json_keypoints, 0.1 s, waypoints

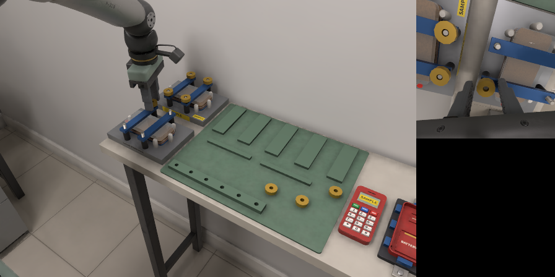R 616 80 922, 0 0 -100, -94 -34 0, 36. Base. Camera 98 -479 1439, 60 45 -66, 57 -82 -4
{"arm": {"points": [615.6, 80.3, 1042.1, 642.3, 90.0, 922.2, 589.9, 70.9, 922.0]}, "base": [0.0, 0.0, 0.000]}

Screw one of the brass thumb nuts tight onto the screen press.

{"arm": {"points": [615.6, 80.0, 1041.8, 634.2, 101.6, 922.0, 597.8, 59.2, 921.7]}, "base": [0.0, -0.1, 0.000]}
